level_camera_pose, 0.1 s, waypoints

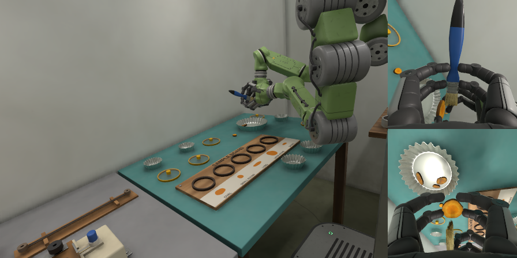R 293 287 1119, -17 98 -12, 58 0 -81, 18, tips 18 -20 128, 18 14 127, -18 26 131, -18 -24 131. L 211 216 1075, -65 17 74, 22 -89 40, 10, tips 18 15 130, 18 -11 130, -18 -17 130, -18 19 130. Base. Camera 413, -5 30 95, 99 15 0
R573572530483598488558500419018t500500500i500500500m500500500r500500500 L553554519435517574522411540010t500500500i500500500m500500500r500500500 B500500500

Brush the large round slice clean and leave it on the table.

R573572530484598488558500419018i500501500m500490496r500510496 L548567514441501581511401510000t500495497i500511493m500508496r500490495
